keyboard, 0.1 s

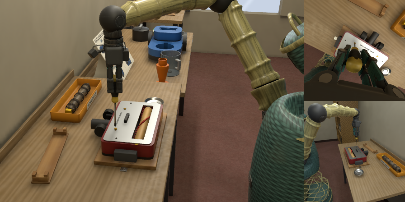R -119 529 1184, 0 100 0, -11 0 99, 31. Camera 744, 1 44 90, 100 -2 0

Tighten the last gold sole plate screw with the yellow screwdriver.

> d1 q12 x9
